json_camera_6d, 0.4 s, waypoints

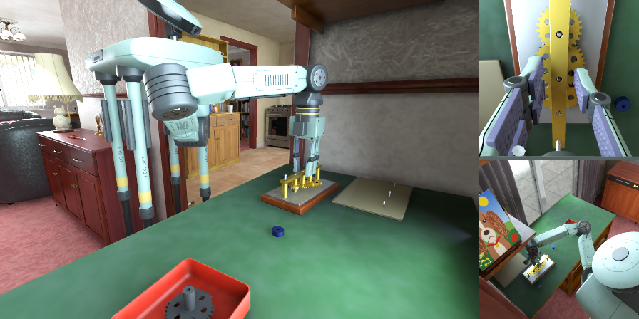R 186 24 679, 0 97 25, -73 -17 67, 31. Base. Camera 1083, -1 -97 -25
{"arm": {"position": [0.186, 0.024, 0.679], "rotation": [-0.687, 0.188, -0.702, -0.727, -0.171, 0.665], "gripper": 0.031}, "base": [0.000, 0.000, 0.000]}

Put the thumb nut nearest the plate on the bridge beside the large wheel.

{"arm": {"position": [0.186, -0.013, 0.701], "rotation": [-0.575, 0.211, -0.790, -0.818, -0.137, 0.558], "gripper": 0.036}, "base": [0.000, 0.000, 0.000]}
